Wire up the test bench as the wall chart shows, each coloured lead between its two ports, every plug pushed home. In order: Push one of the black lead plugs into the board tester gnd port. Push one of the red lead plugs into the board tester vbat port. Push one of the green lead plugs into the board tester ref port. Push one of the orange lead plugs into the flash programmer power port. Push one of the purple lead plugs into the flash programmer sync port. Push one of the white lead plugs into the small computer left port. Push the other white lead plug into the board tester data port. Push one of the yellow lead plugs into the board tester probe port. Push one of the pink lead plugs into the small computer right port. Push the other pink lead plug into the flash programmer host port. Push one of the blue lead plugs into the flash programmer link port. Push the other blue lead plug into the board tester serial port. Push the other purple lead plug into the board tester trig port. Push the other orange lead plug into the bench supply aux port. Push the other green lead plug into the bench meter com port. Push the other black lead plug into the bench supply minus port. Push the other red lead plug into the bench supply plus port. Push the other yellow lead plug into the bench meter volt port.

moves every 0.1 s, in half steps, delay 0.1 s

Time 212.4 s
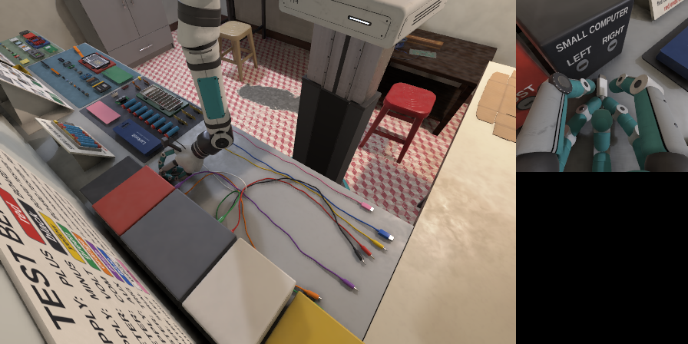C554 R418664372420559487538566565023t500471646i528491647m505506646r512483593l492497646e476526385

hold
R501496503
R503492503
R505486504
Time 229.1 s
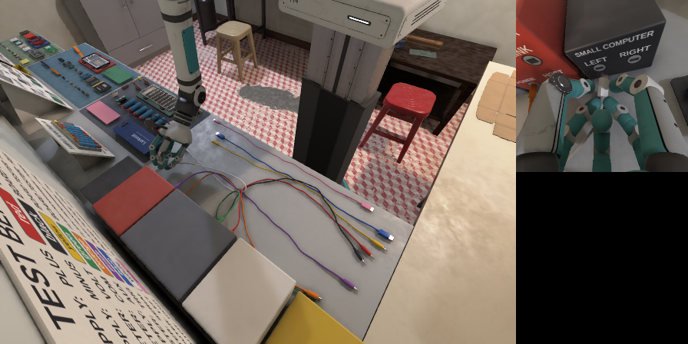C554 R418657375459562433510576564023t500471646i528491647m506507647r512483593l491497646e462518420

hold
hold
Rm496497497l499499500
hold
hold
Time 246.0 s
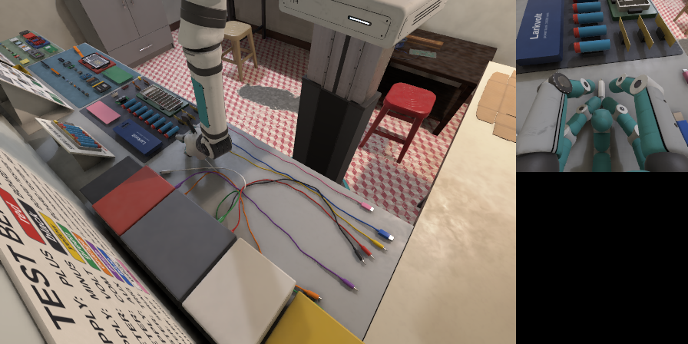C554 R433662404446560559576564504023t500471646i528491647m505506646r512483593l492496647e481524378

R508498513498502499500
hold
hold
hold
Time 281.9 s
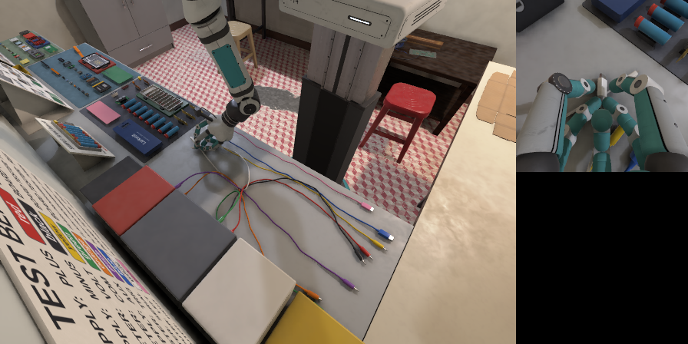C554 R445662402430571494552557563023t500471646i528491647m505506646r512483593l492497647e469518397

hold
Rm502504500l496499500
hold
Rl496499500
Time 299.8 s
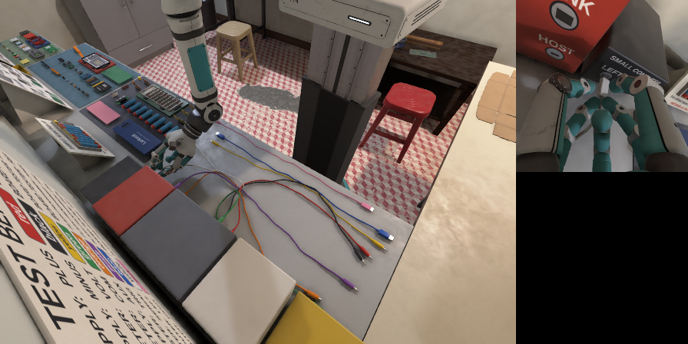C554 R416657372434559454458522588022t500471646i528491647m505505646r512483593l491496647e466519404

R497498501490500486500m494494495
R500498500494498492500
hold
Rm494494495
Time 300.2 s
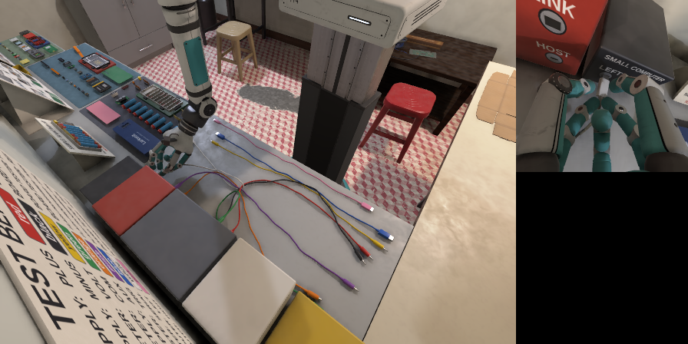C554 R415657373439562450460531586022t500471646i528491647m504505646r512483593l490496647e465517408

hold
hold
R500498500495502496500
R498498499491504490500m494495495
R497498501484506484500
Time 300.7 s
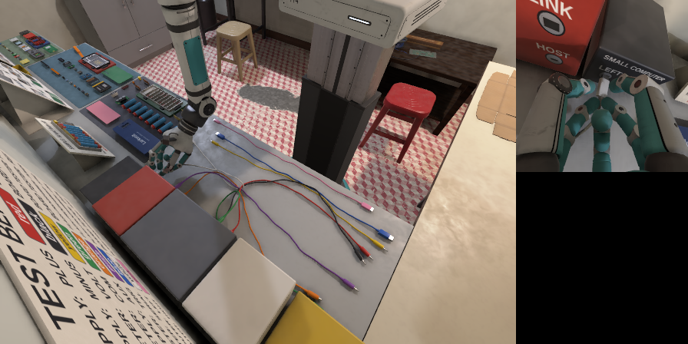C554 R415657373440562449462534586022t500471646i528491647m504505646r512483593l489497647e465517408

R497498503479508480500m494495495
R497496503476508477500
R497498501476506477500m495495496
R497498501481506483500m496496497
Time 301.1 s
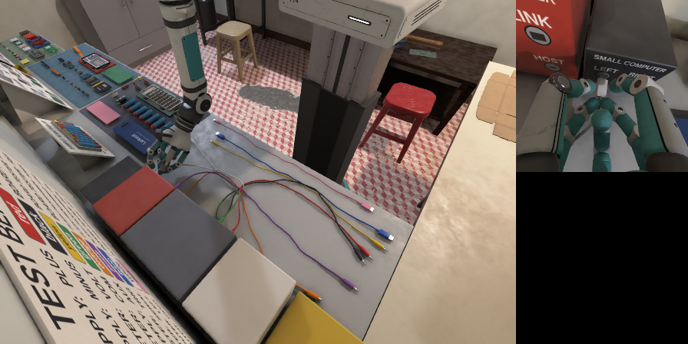C554 R415657373447562443473551581021t500471646i528491647m503505644r512483593l489497648e464517412

R497498501487504489500m498496498
R498498499494502494500m499497499
Rm500497500
Rm501498500
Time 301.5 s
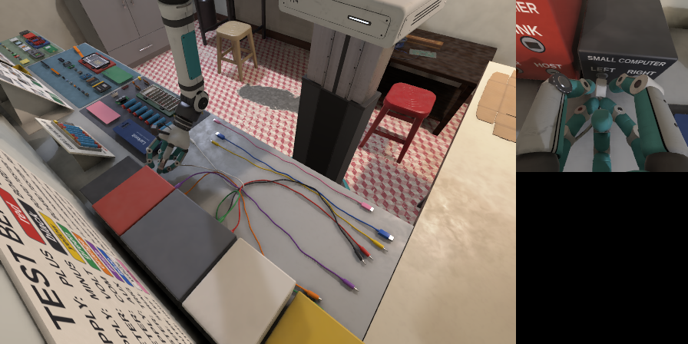C554 R415657373450562439479559578021t500471646i528491647m502504645r512483593l489497648e463518415

R500498500m502499501
Rm504500501
Rm504501501
Rm504502501
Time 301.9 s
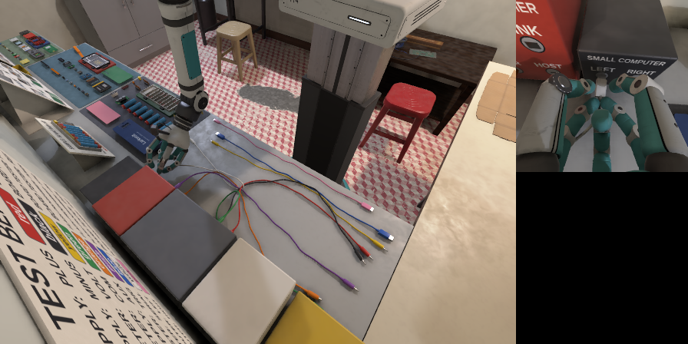C554 R415657373450562439479559578021t500471646i528491647m504504645r512483593l489497648e463518415

hold
Rm501503500
Rm497502499
Rm494501499
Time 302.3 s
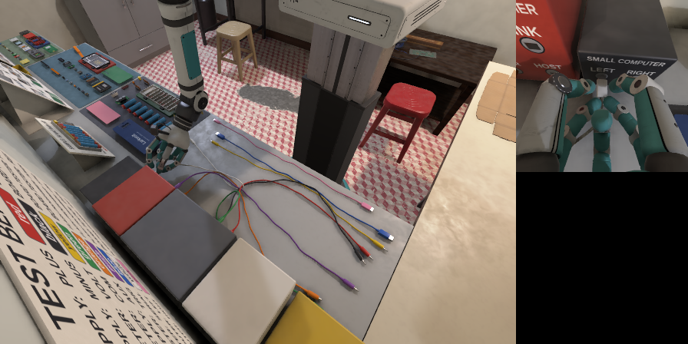C554 R415657373450562439479559578024t500471646i528491647m507506646r512483593l491498646e463518415

Rm492500499
Rm493500499
R502498501l506500497
Rm495497498l508500496
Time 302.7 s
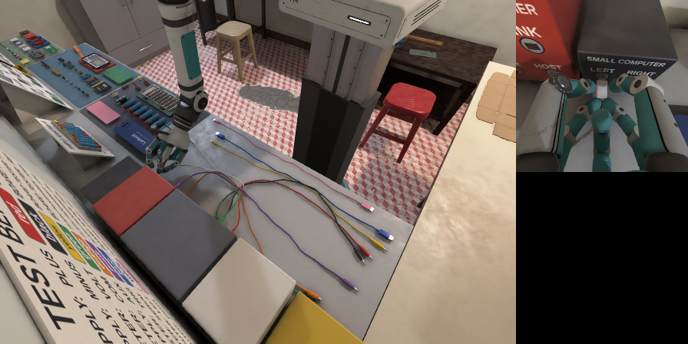C554 R415657373450562439479559578023t500471646i528491647m503508647r512483593l491498647e463518415

R501496498m496495497l508499496
Rm497493496l509498496
Rm498492495
R499496497m498492495l509499495
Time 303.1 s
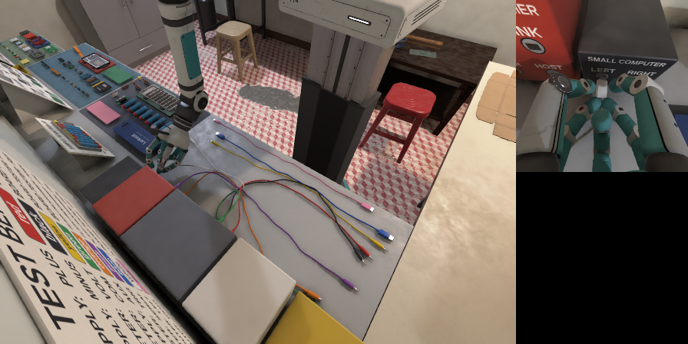C554 R415657373450562439479559578022t500471646i528491647m504506646r512483593l492496647e463517415

hold
hold
hold
Rm499502501l496499500
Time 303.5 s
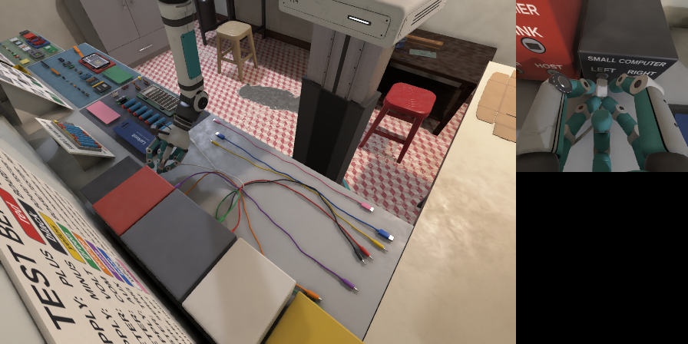C554 R415657373450562440479559578022t500471646i528491647m505505646r512483593l493495646e463517415

Rm499503501
Rm499504502
Rm501504502l496498500
Rm503502502l497497500
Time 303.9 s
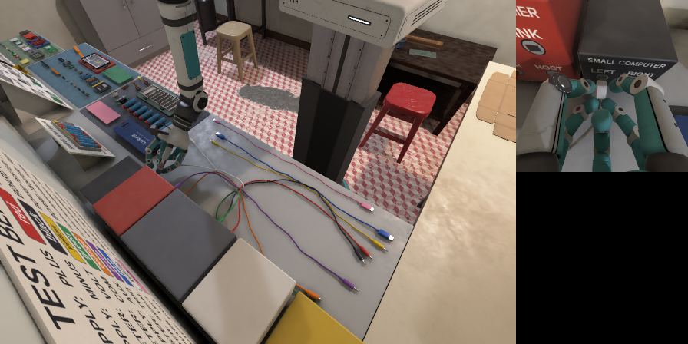C554 R414656372450562439479559578023t500471646i528491647m503508647r512483593l489495646e463517414

Rm504500501l498496500
Rm503497500l501496500
Rm500498499l504498500
Rl505499500
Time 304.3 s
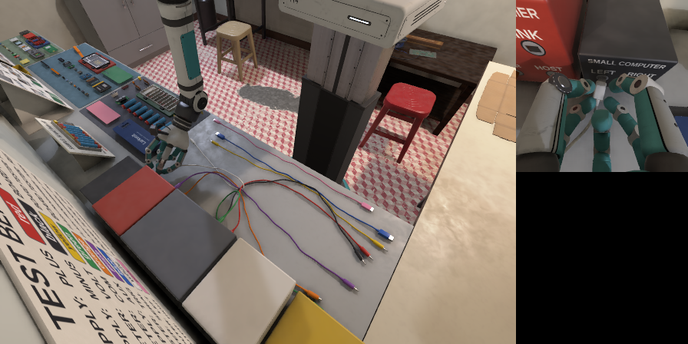C554 R414656372450562439479559578024t500471646i528491647m507508648r512483593l486492646e463517414

Rm498499499l504500500
Rl504502499
Rl504503499
Rl504503498
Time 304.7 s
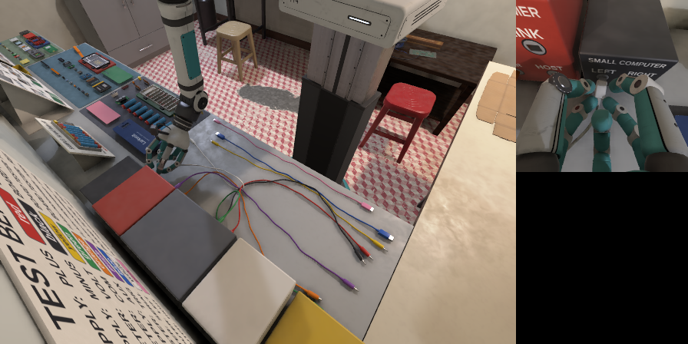C554 R415656372450562439479559578023t500471646i528491647m505507647r512483593l489493647e463517414

Rm499499499l504503498
Rm498498498l502501498
Rl501500498
Rm497497497l499498499
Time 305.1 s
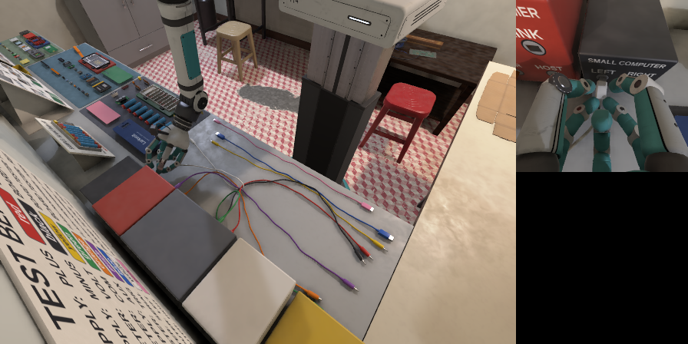C554 R415656372450562439479559578023t500471646i528491647m505507647r512483593l489495646e463517414

Rm498496497l499497499
Rm499497498l500496500
R500496500
R500494500
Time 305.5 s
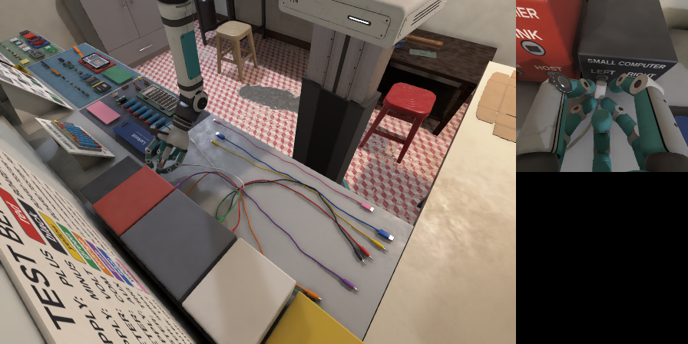C554 R414656372450562439479559578021t500471646i528491647m503505644r512483593l487492646e463517414

Rm501502502l503502500
R500496500l503504500
Rl503505500
Rm502502502l504503499
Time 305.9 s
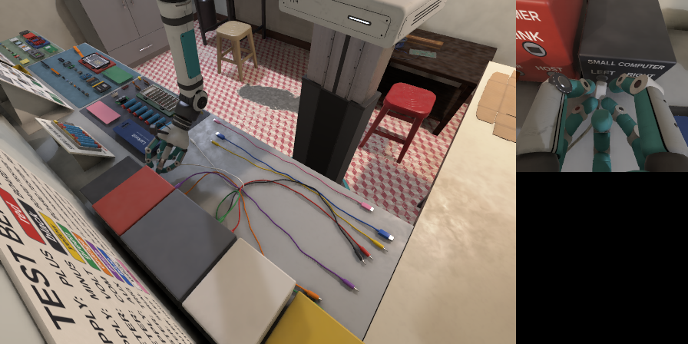C554 R414656372450562439479559578022t500471646i528491647m504506646r512483593l488495647e463517414

Rl504501499
Rm503500501l504498498
Rm502498500l503495498
Rm502497499l500493499
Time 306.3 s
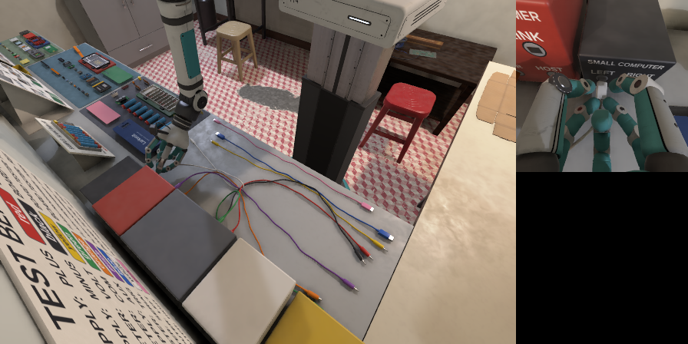C554 R414656372450562439479559578024t500471646i528491647m506507647r512483593l490496646e463517414

Rm498495496l505499499
Rm496495496l504502499
Rm495496496l502507499
Rm493496496l502508499
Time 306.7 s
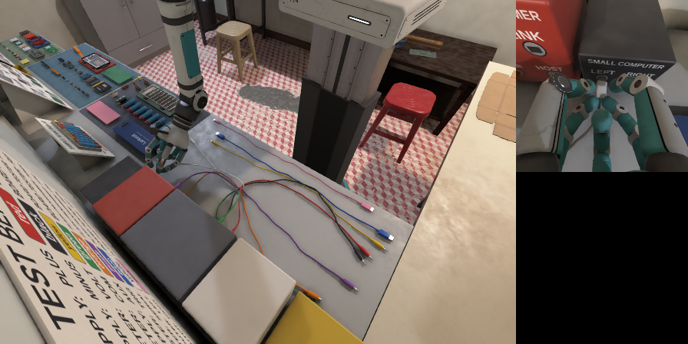C554 R415656373450562439479559578022t500471646i528491647m505505646r512483593l490493647e463517415

Rm492496495
Rm493496496l502507499
hold
hold
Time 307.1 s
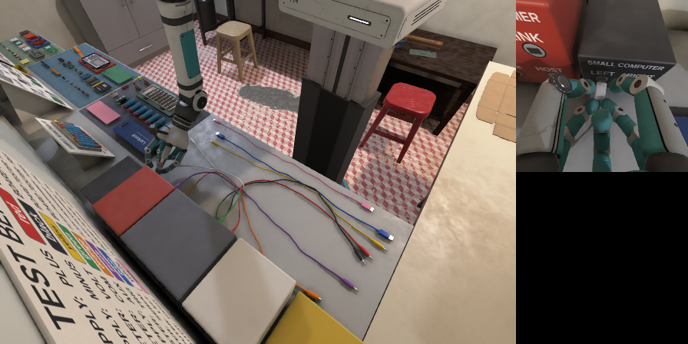C554 R414656372450562439479559578022t500471646i528491647m502506645r512483593l486498649e463517414

Rm504499501
Rm505501502l504501498
hold
Rm503502502l504500498
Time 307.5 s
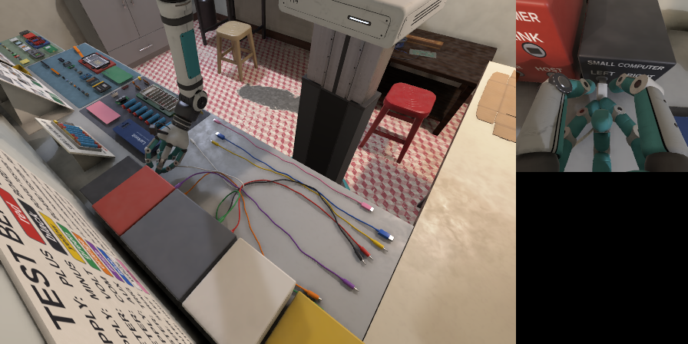C554 R414656372450562439479559578021t500471646i528491647m503504645r512483593l488502647e463517414

Rm503503502l504500498
Rl505500498
R501500503m500501500
R501504503m498499499l504500498
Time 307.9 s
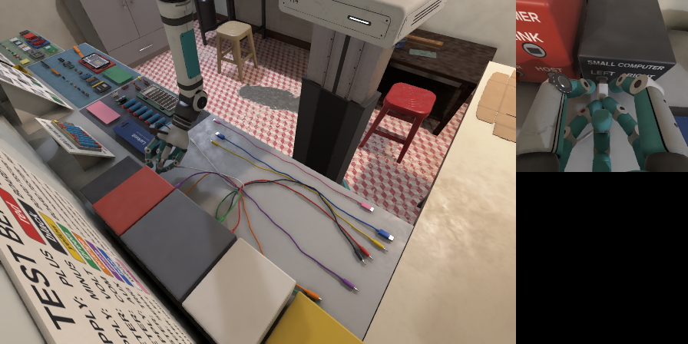C554 R414656372450562439479559578023t500471646i528491647m506507646r512483593l491502646e463517414

R503508503l504500498
R505510504
R507510505l503500499
R508508507
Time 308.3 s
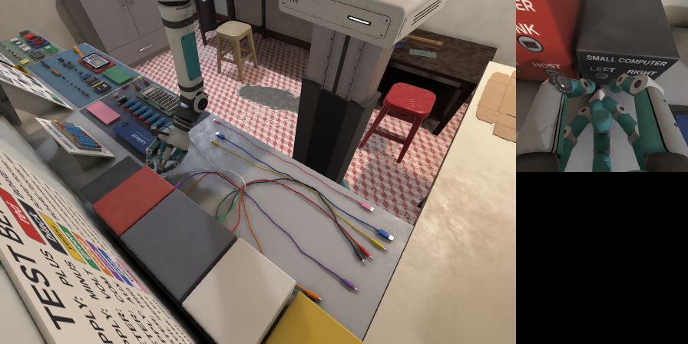C554 R415658373450562439479559578023t500471646i528491647m505506646r512483593l492501646e463518415

R510504508l503500499
R512502508
R510500508
R506500506
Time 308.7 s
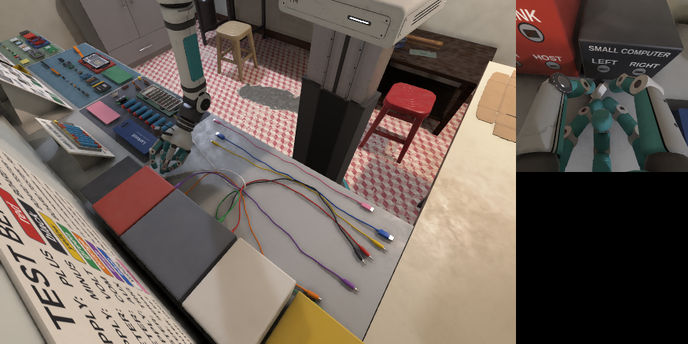C554 R416659374450562439479559578023t500471646i528491647m505506646r512483593l493501646e463520416

hold
R502498501
hold
hold
Rm502504500l497495500
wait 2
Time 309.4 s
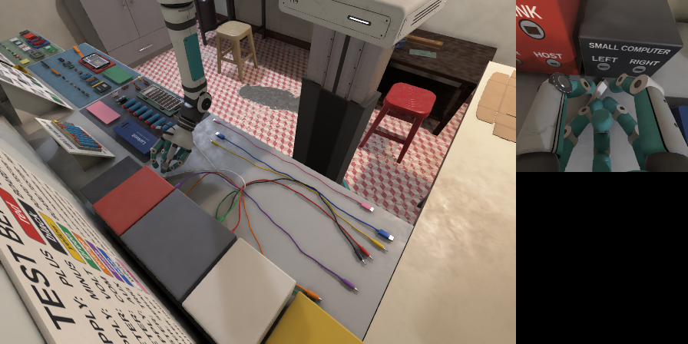C554 R417659375450562439479559578023t500471646i528491647m506506646r512483593l493500646e463520416

Rm502504500l496498500
Rm503504500l496499500
Rm502503501l495499501
Rl496499501
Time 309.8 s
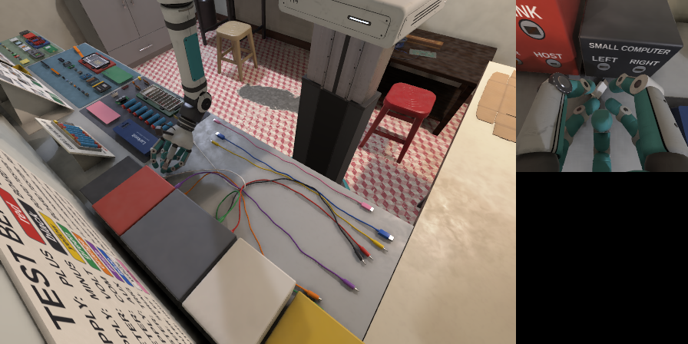C554 R417659375450562439479559578026t500471646i528491647m508511646r512483593l489496645e463520416

hold
hold
Rm499499500l501500500
hold
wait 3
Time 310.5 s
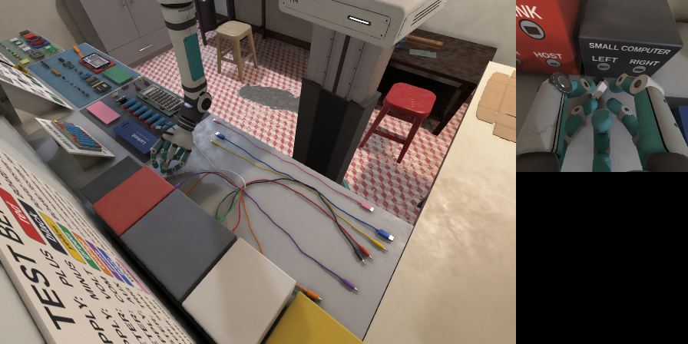C554 R417659375450562439479559578027t500471646i528491647m509512647r512483593l486495646e463520416

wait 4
R504498499498506499500
R509496499498514499500
R514496496498524499500
R518496496498532499500
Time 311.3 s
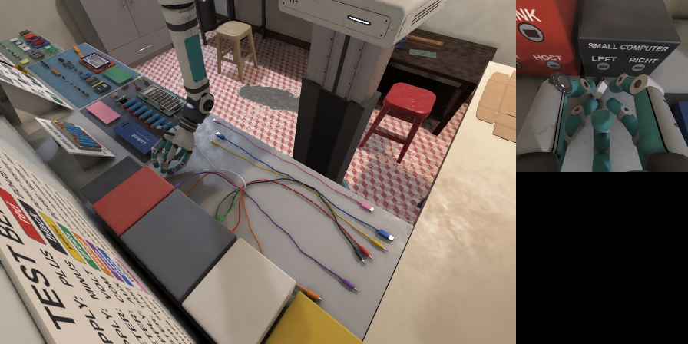C554 R417659375446561442485560578027t500471646i528491647m509512647r512483593l486495646e463519414

R521494495496536499500
R521494495496538499500
R521496495496540501500
R522496493496540501500
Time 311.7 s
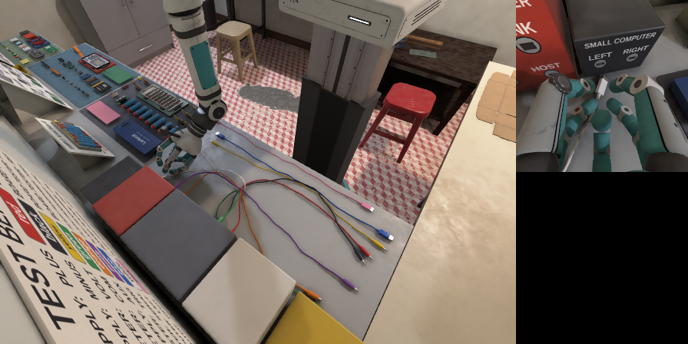C554 R421658374433561457507563578027t500471646i528491647m508512647r512483593l486495646e466518404

R522496493498540499500
R519494494498536499500
R516496497497528501500
R509498499497520501500
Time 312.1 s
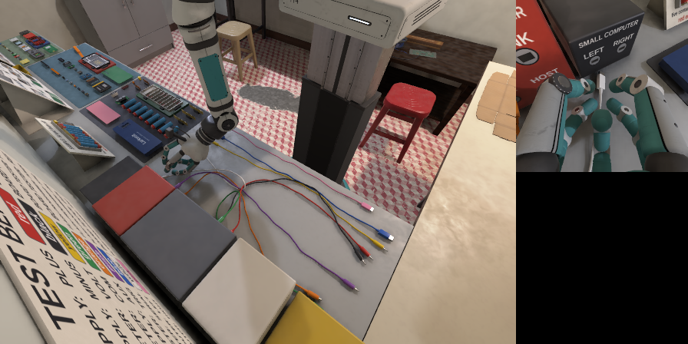C554 R425657373424560475527564571027t500471646i528491647m508512647r512483593l486495646e472518391

R504498499
R502498501
hold
hold
hold
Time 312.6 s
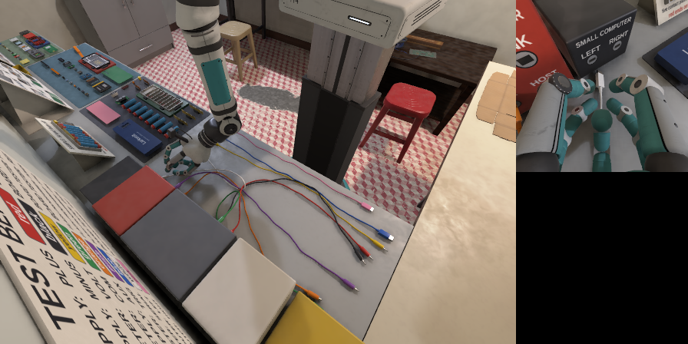C554 R426657373423560479532565569027t500471646i528491647m508512647r512483593l486495646e475518386

hold
R499500502
hold
R499498502
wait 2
R492504499500498500500
R482510496499494502500
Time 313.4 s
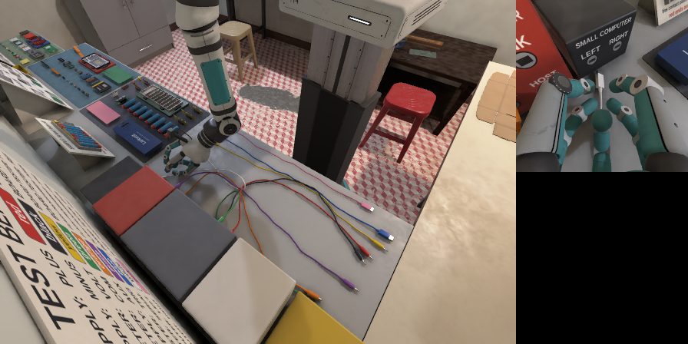C554 R425657373423560479531565569027t500471646i528491647m508512647r512483593l486495646e474518387

R477518494499492502500
R475522493499492502500
R481522493500494500500
R489516496
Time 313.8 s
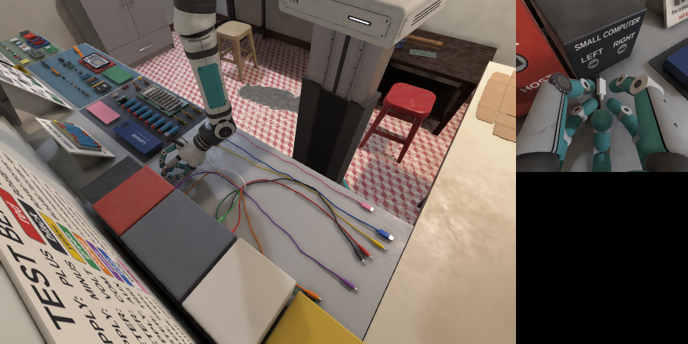C554 R421661371423559475527565571027t500471646i528491647m508512647r512483593l486495646e473523389

R496510501
R499504502
hold
Rl500501501
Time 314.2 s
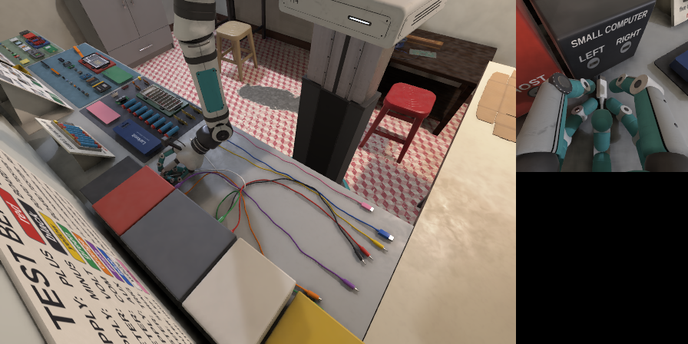C554 R419664370424559474527565571027t500471646i528491647m509511646r512483593l487495646e473525390

Rl501502500
Rm499503501l501503500
R499500502m495498499l503504499
hold
Rm494499499l503504499
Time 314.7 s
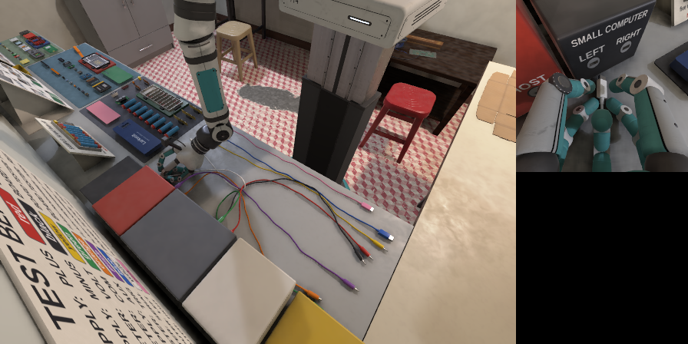C554 R419664370424559474527565571026t500471646i528491647m508510646r512483593l489496646e473525390

R502500501m495499499l503503499
Rm495498499l504503499
Rm496498499l504502499
hold
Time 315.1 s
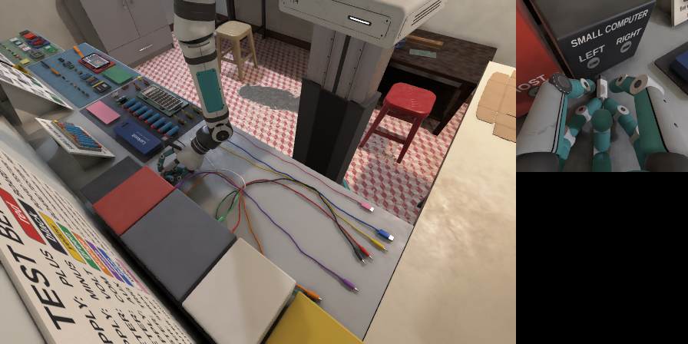C554 R419664370424559474527565571024t500471646i528491647m505508646r512483593l491498646e473525390

hold
Rm499497499l502500499
Rm498495498l504501498
Rl506501497
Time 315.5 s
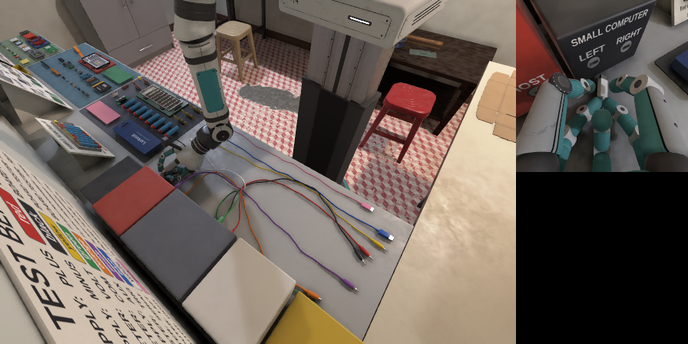C554 R419664370424559474527565571023t500471646i528491647m505507646r512483593l492498646e473525390

Rm497496498l503502498
Rm498498499l502502499
Rm498499499l501502499
hold
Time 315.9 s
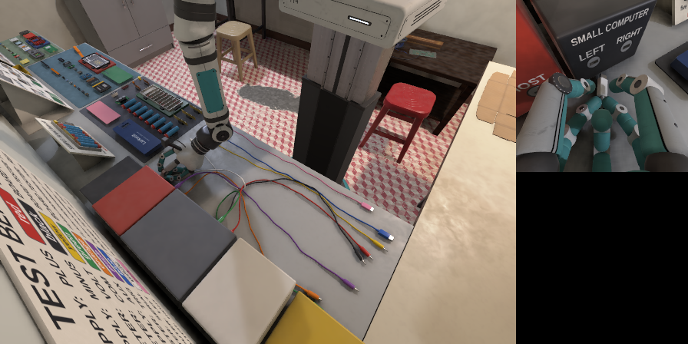C554 R419664370424559474527565571023t500471646i528491647m505505646r512483593l493496646e473525390

R501496503m498499499
R501494503
R502490505
R506486508500502500500
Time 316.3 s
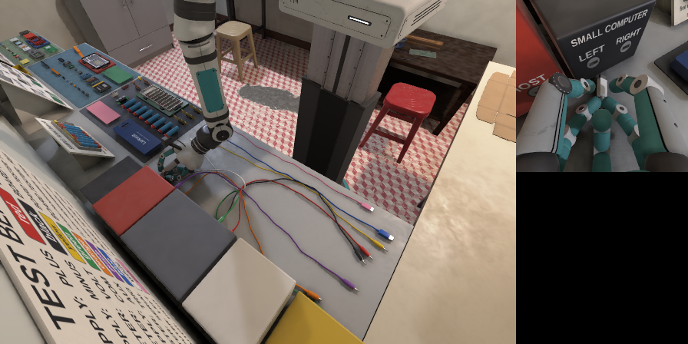C554 R419664370424559474527565571023t500471646i528491647m505506646r512483593l492497646e472525390

R507484515500508500500
R511486523500514500500
R515490531500522500500
R515490537500530500500
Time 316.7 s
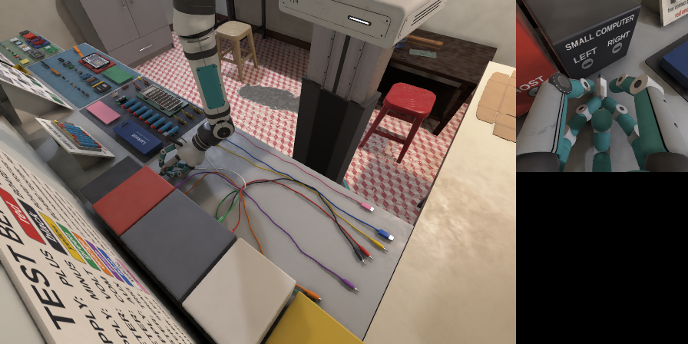C554 R420661374422559479531565569023t500471646i528491647m505506646r512483593l492497646e473522389

R518492545501532498500
R522494548501530498500
R525496551501526498500
R529496550501522498500
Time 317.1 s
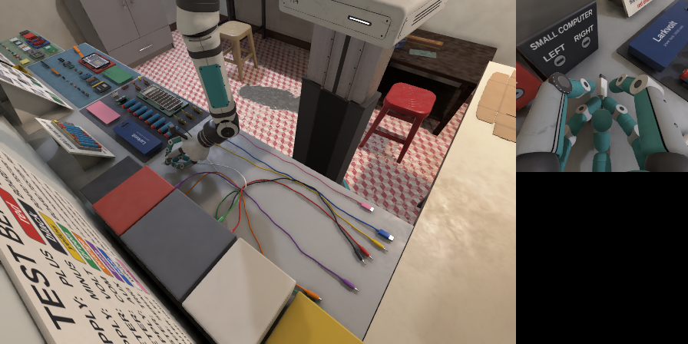C554 R424660383420560496546565561023t500471646i528491647m505506646r512483593l492497646e475520386

R533496552501518498500
R535496552501514498500
R538496549501506498500
R541496542501498498500
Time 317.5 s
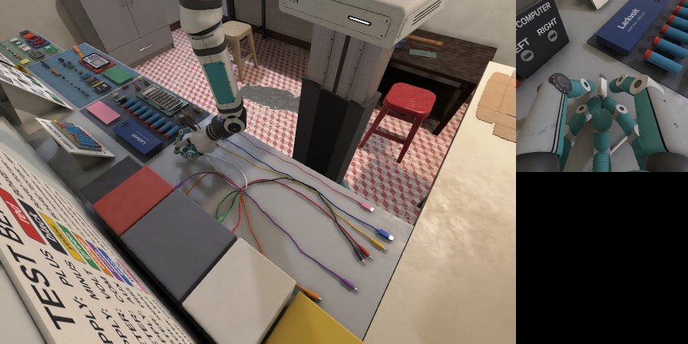C554 R431659394421562506554564554023t500471646i528491647m505506646r512483593l492497646e474519387

R541498533501490498500
R542498525501482498500
R541498516499480497500
R535500510499480497500
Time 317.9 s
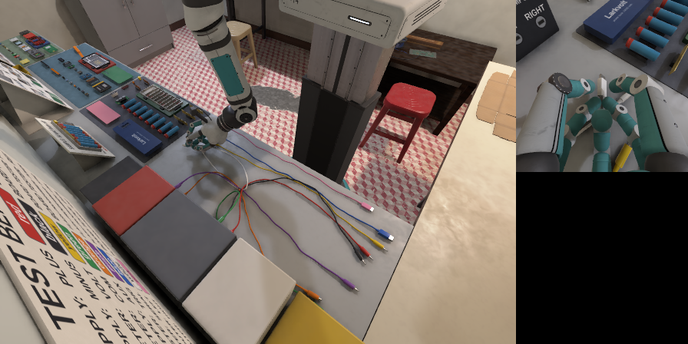C554 R439659401422563502552563558023t500471646i528491647m505506646r512483593l492497646e472520391

R526500505499484497500
R518500504501488498500
R508500501
hold
